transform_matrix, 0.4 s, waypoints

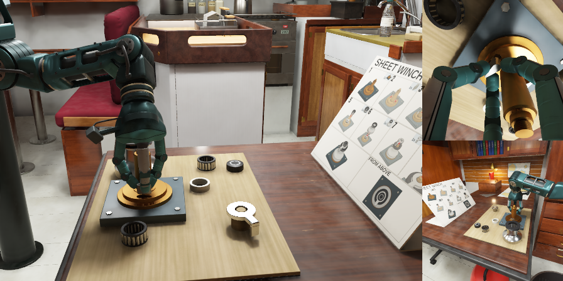R 462 -103 74, 1 -1 -100, -29 96 -1, 13, tips 0 -13 152, 18 10 152, -9 5 153. Base. Camera 630 -761 417, -5 93 -36, 100 6 -1
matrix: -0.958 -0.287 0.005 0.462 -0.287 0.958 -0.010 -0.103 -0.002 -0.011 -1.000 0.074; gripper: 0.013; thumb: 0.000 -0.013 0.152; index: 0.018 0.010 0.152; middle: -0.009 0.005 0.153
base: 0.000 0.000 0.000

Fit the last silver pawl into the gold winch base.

matrix: -0.960 -0.279 0.008 0.461 -0.279 0.960 -0.002 -0.104 -0.007 -0.004 -1.000 0.068; gripper: 0.000; thumb: 0.000 -0.011 0.152; index: 0.017 0.010 0.153; middle: -0.005 0.003 0.151
